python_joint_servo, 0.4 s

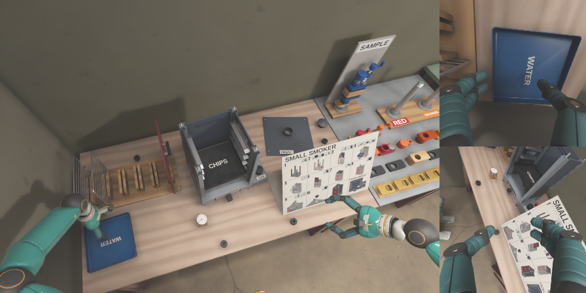R joints 72 95 -64 119 125 -37 12, 454 -208 286, 32 68 -67, 89 4 46, 60, tips 0 -39 146, 12 38 146, -12 38 147. L joints 74 99 -101 85 -68 54 -157, 351 595 82, -3 -2 -100, -87 -49 3, 83, tips 0 51 146, 12 -50 147, -12 -50 146. Torso joints 472. Base. Camera 169 118 1109, 50 6 -86, 14 -99 1
right.servo_j([1.253, 1.660, -1.123, 2.076, 2.190, -0.647, 0.212])
right.gripper.move(0.060)
right.move_thumb(0.000, -0.039, 0.146)
right.move_index(0.012, 0.038, 0.146)
right.move_middle(-0.012, 0.038, 0.147)
left.servo_j([1.284, 1.720, -1.760, 1.479, -1.193, 0.941, -2.745])
left.gripper.move(0.083)
left.move_thumb(0.000, 0.051, 0.146)
left.move_index(0.012, -0.050, 0.147)
left.move_middle(-0.012, -0.050, 0.146)
torso.move(0.472)
base.move(0.000, 0.000, 0.000)

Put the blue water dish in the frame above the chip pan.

left.servo_j([1.269, 1.707, -1.756, 1.439, -1.175, 0.948, -2.811])
left.gripper.move(0.084)
left.move_thumb(0.000, 0.050, 0.146)
